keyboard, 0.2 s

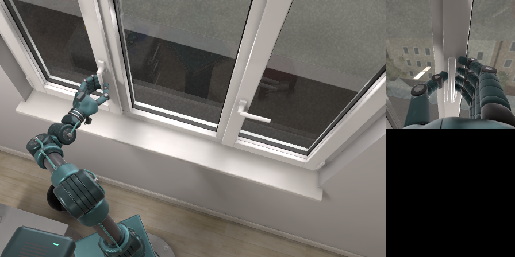R -279 1144 762, 44 8 90, -90 4 44, 14, tips 0 -15 144, 35 22 148, 12 19 147, -12 17 147, -35 14 147. Camera 2418, 6 89 46, 100 -6 0

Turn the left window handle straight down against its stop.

> a5 f1 s11 j2 z21 thumb 0 -13 0 index 0 6 -1 middle 0 7 0 ring 0 7 0 little 0 11 0
